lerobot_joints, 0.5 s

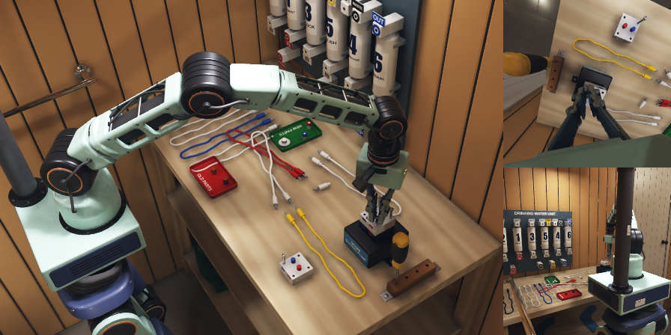R joints 37 53 12 65 -11 63 -59, 574 -322 1001, 0 0 -100, -56 83 0, 7. Torso joints 443. Base. Camera -32 -977 2037, 31 64 -70, 86 -50 -9
{"j1.pos": 37.1, "j2.pos": 52.7, "j3.pos": 12.1, "j4.pos": 65.0, "j5.pos": -10.8, "j6.pos": 63.5, "j7.pos": -59.1, "grip.pos": 5, "t1.pos": 443.4, "forward.pos": 0.0, "left.pos": 0.0, "turn_left.pos": 0.0}

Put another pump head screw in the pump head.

{"j1.pos": 37.7, "j2.pos": 52.5, "j3.pos": 12.7, "j4.pos": 64.7, "j5.pos": -10.8, "j6.pos": 63.9, "j7.pos": -61.3, "grip.pos": 0, "t1.pos": 443.6, "forward.pos": 0.0, "left.pos": -0.2, "turn_left.pos": 0.0}
